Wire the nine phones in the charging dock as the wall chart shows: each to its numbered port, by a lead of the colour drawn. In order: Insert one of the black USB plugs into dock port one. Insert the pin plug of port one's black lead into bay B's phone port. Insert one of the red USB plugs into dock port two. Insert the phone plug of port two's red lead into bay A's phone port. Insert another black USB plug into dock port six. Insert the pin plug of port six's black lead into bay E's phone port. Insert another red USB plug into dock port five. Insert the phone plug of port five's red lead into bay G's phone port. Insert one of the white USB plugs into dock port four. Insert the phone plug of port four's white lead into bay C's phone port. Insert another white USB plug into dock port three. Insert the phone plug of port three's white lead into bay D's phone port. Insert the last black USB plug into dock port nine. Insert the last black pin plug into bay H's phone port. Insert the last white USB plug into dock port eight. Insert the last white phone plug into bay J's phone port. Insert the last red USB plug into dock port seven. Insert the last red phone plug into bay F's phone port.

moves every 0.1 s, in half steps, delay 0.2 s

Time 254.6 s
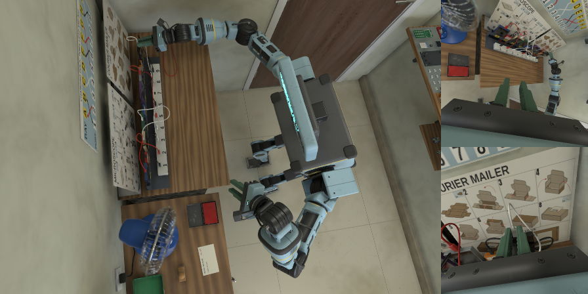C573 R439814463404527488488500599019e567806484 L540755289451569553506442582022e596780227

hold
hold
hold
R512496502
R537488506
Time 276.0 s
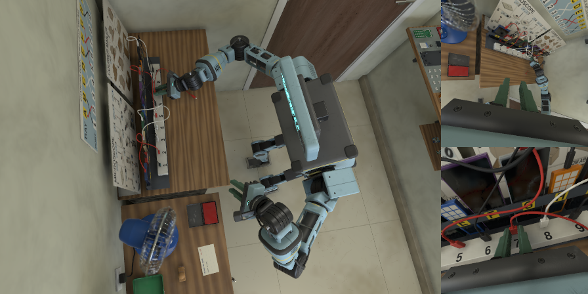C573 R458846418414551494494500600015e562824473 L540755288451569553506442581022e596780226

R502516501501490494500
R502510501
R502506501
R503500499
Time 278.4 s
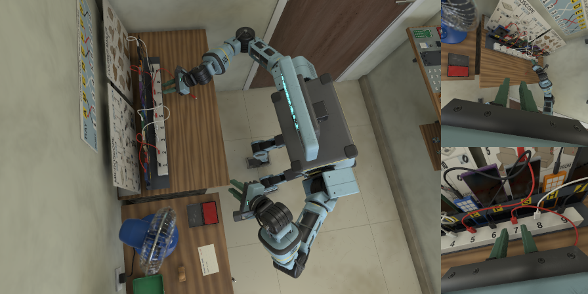C573 R474838420418556490490502599027e570815483 L540755289451569553506442581022e596780226

R554482508481532450500
R539494502479536444500
R533496501478536443500
R534498500479536442500
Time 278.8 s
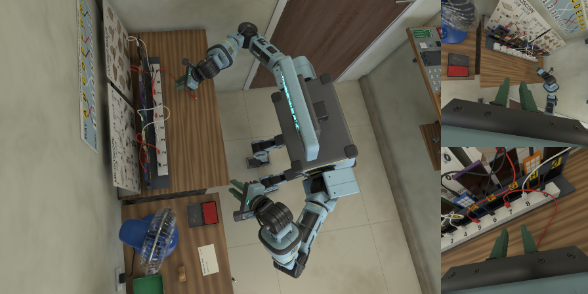C573 R487833422439579497515515598027e566812482 L540755289451569553506442582022e596780226

R537496499479534440500
R540494496480530438500e464482470
R542490497481526436500e470464480
R541492499483522437500e476460485
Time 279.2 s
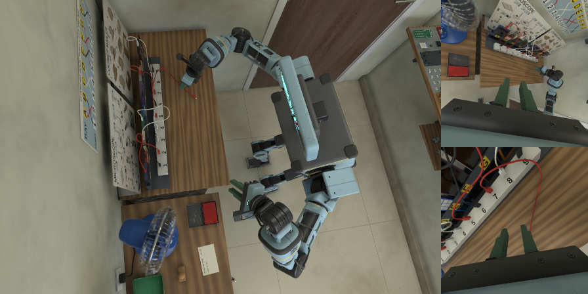C573 R495832421477597493545518587027e558810475 L540756289451569553506442582022e596780226

R542500497485520438500e483464489
R536522496486518448500e493474496
R525552495490512463500e503492504
R518570496495508479500e506512505
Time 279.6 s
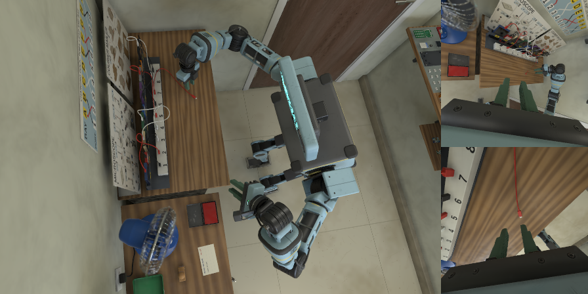C573 R503833420518597481563504578027e554803473 L540755289451569553506442582022e596780226

R511572497e507524504
R505564498e507522504
R503554499e507516504
R503538499500500500500
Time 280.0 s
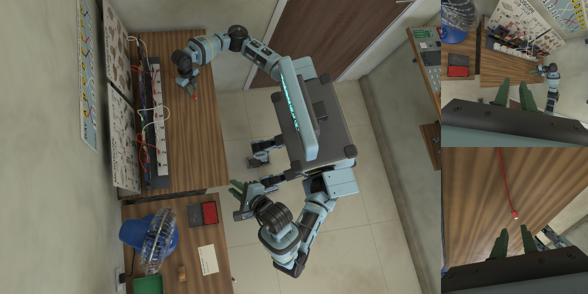C573 R506847419526594478566500576027e555807474 L540755289451569553506442582022e596780226

R501516498
hold
hold
hold
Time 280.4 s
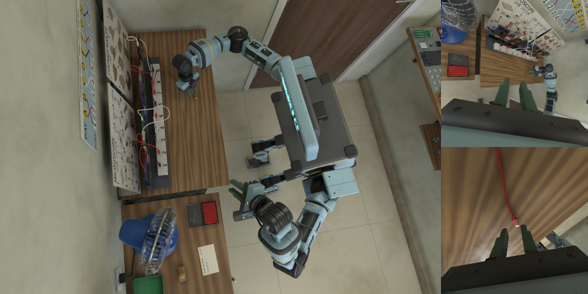C573 R506852419526594478566500576027e556808474 L540755289451569553506442582022e596780226

hold
R498506504501492503500
R499514506503486506500
R499518506505484507500
R499518506505486507500
R499520502
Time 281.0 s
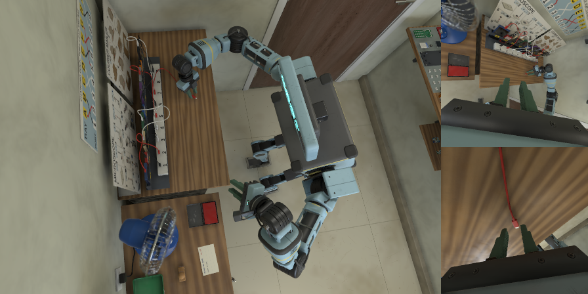C573 R506854420525595481560500580027e556809474 L540755289451569553506442582022e596780226

R502522501502496501500
R500520500
R500514500
R500506500
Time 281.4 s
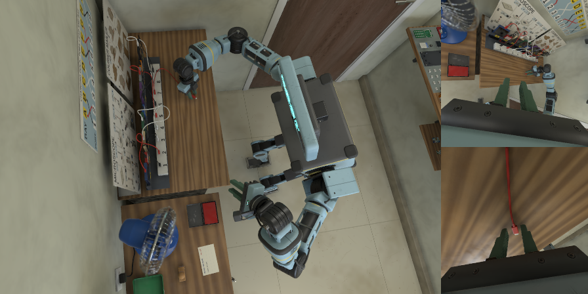C573 R506858421523596484556500583027e556810473 L540755289451569553506442582022e596780226

hold
hold
R500502500500500500473
R500500500
hold
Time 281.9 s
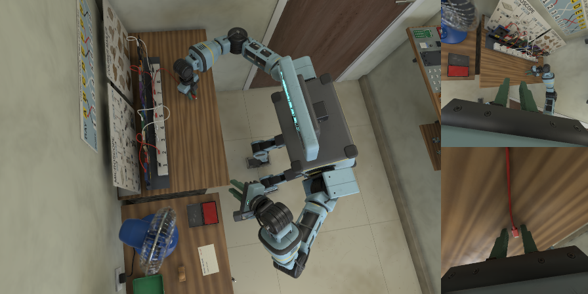C573 R506859421523596484556500583027e556810474 L540755288451569553506442581022e596780226

hold
hold
hold
hold
R498472499
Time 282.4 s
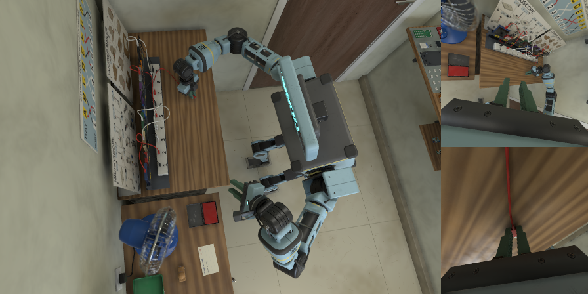C573 R506859421523596484556500583011e556810474 L540755289451569553506442582022e596780226

R494442499500500504500
R482414495504496518500
R466402491508492533500
R447406486510486550500e490460497
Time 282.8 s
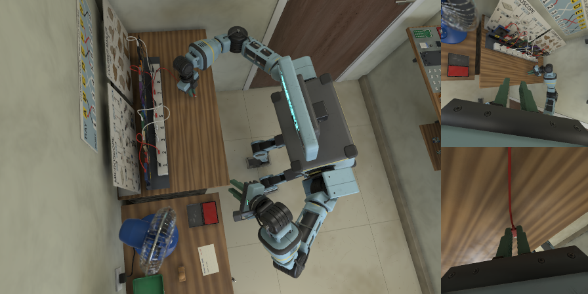C573 R503845420515598487554503584011e556807474 L540755289451569553506442582022e596780226

R430416482512482563500e494464499
R426424482513480570500
R426426482512480572500
R427422480515478571500
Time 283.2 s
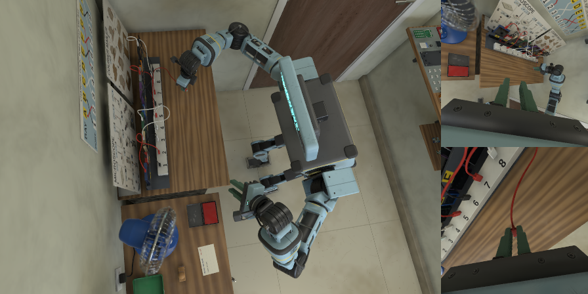C573 R491829417476597495540515590011e554800473 L540755288451569553506442581022e596780226

R428420478518476570500
R431422477519474568500
R434422479519472568500
R437422478519472568500
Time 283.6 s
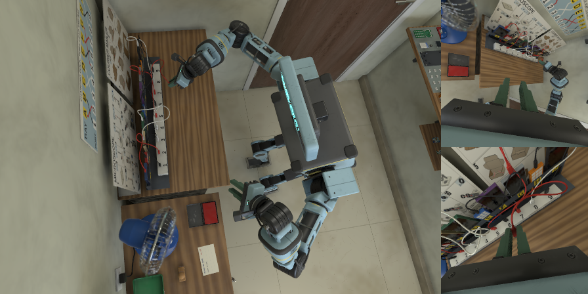C573 R475812413432573498515516597011e554798474 L540755288451569553506442581022e596780226

R436428476518472566500
R424458476515478553500
R414492478510484537500e485518481
R421528484506490519500e480518474
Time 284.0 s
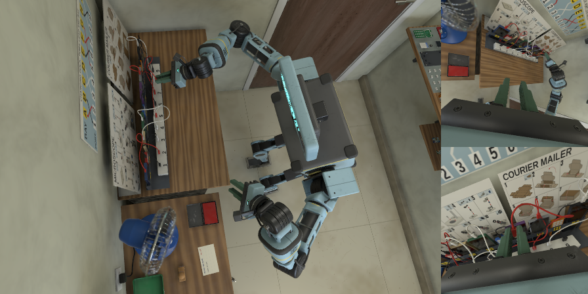C573 R461798409407537491492504600011e555800474 L540755289451569553506442582022e596780226

R438548490
R460554495
R479546498
R493528501
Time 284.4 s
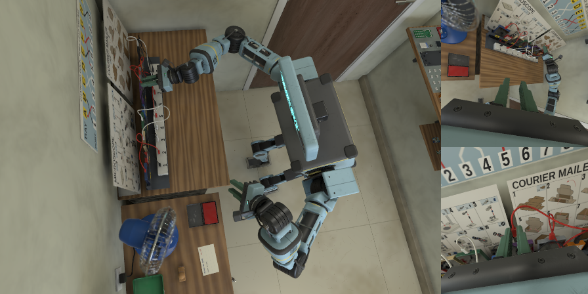C573 R447805406405529488487500599011e551804469 L540756288451569553506442582022e596780226

hold
hold
hold
R500506500499500502500
R500510500
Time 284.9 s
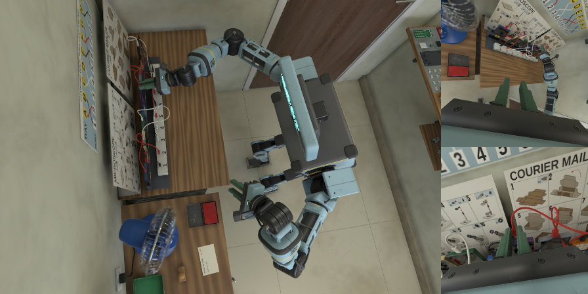C573 R446809406405529488487500599011e550805468 L540755289451569553506442582022e596780226

R500512500499502502500
R501508498
R501508498
R500508500
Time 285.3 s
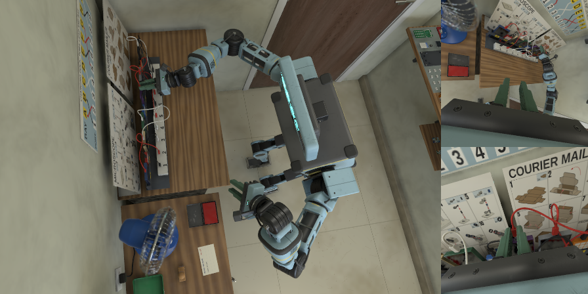C573 R446811406405528488488501599011e551807468 L540755289451569553506442582022e596780226

R500510500
R500512500
R500514500
R500514500
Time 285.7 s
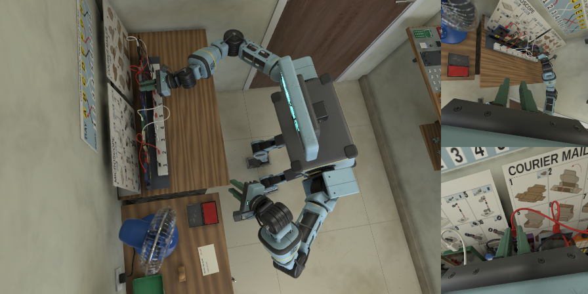C573 R446812406405527488488501599011e551808468 L540755289451569553506442582022e596780226

R500514500
hold
R500514500
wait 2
R500518500
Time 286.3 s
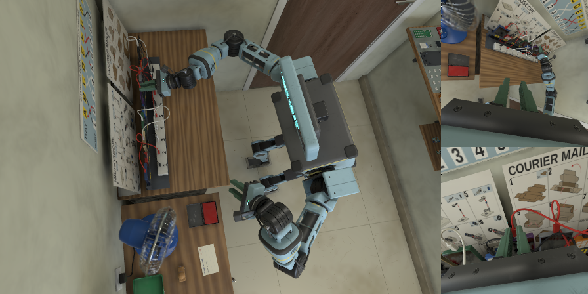C573 R446812406404526488488501599011e551808468 L540755288451569553506442581022e596780226

R500524500
R500526500
R500530500
hold
hold
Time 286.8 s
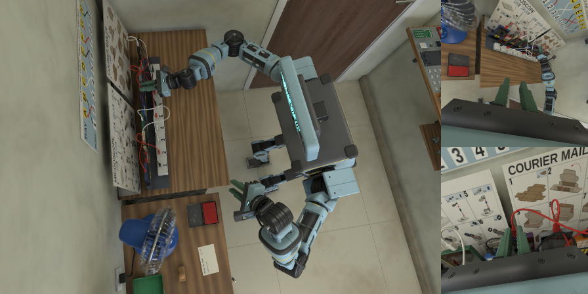C573 R446813406404525488488501599011e551809468 L540755288451569553506442581022e596780226

R500516500
R500510500
R500506500
R500504500
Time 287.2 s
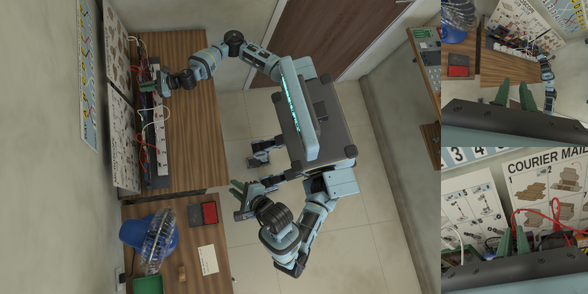C573 R446814406404526488488501599011e551809468 L540755288451569553506442581022e596780226

R500502500
hold
hold
R502502501501500498512
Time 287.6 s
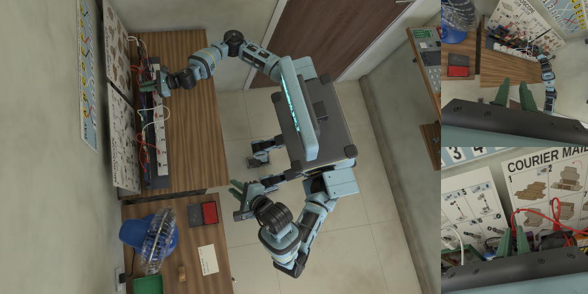C573 R446814406405528488488501599011e551808468 L540755288451569553506442582022e596780226

hold
hold
hold
hold
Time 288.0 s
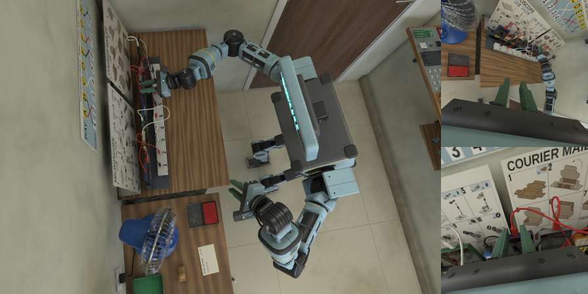C573 R446814406405528488488500599023e551808468 L540755289451569553506442582022e596780226

hold
R512496502
R537488506
R565480509
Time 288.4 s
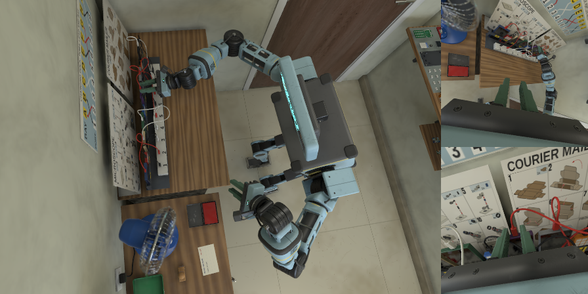C573 R447814406405528488488500599023e552808469 L540755288451569553506442581022e596780226

R587474514
R601472514
R605472514
R600484498500500491500
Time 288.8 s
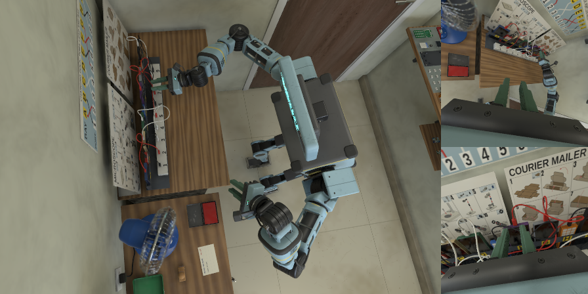C573 R465808408405528488488500599023e560805478 L540755289451569553506442581022e596780226

R591506473503500477500
R570524455505500469500e477486484
R545530451505500469500e464492470
R523524465503500477500
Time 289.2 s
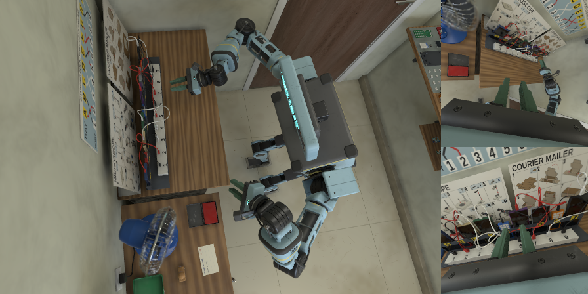C573 R484809404409540489488500599023e562802480 L540755289451569553506442581022e596780226

R508512484502500488500
hold
hold
hold
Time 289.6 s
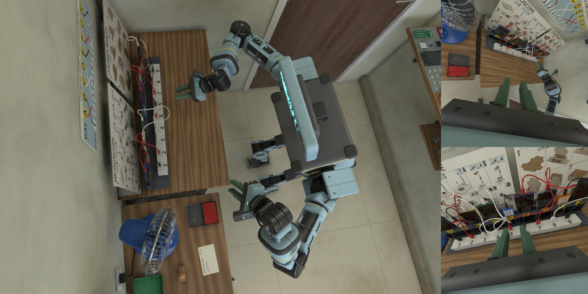C573 R487812399414550490488500599023e557802476 L540755289451569553506442582022e596780226

hold
hold
hold
hold
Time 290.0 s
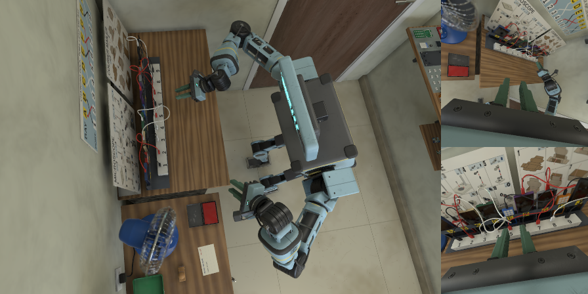C573 R487812399414550489488500599023e557802476 L540755289451569553506442582022e596780226

hold
hold
hold
hold
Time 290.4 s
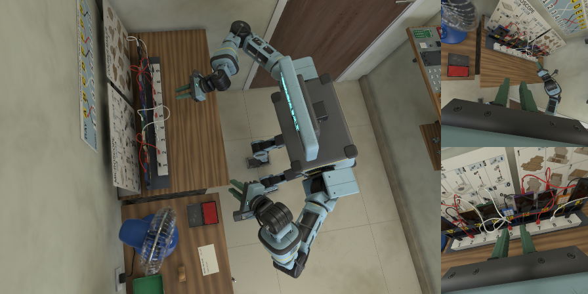C573 R487812399414550489488500599023e557802476 L540755289451569553506442582022e596780226

done
